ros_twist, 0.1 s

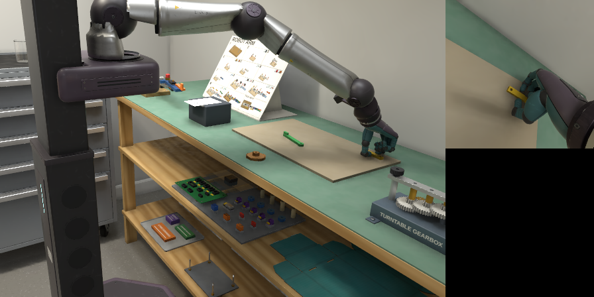R 702 -371 854, 0 0 -100, 99 -13 0, 9, tips 18 30 107, 18 65 108, 6 43 74, -10 40 66, -21 39 59. Base. Camera -330 -1047 1301, 54 76 -36, 82 -57 4

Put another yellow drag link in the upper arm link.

twist: {linear: {x: 0.000, y: 0.000, z: 0.000}, angular: {x: 0.00, y: 0.00, z: 0.00}}
gripper: {position: 0.008}
thumb: {thumb_x: 0.000, thumb_y: 0.021, thumb_z: -0.001}
index: {index_x: 0.006, index_y: -0.025, index_z: 0.004}
middle: {middle_x: 0.000, middle_y: 0.000, middle_z: 0.000}
ring: {ring_x: 0.000, ring_y: 0.000, ring_z: 0.000}
little: {little_x: 0.000, little_y: 0.000, little_z: 0.000}
cmd_vel: {linear: {x: 0.000, y: 0.000}, angular: {z: 0.00}}
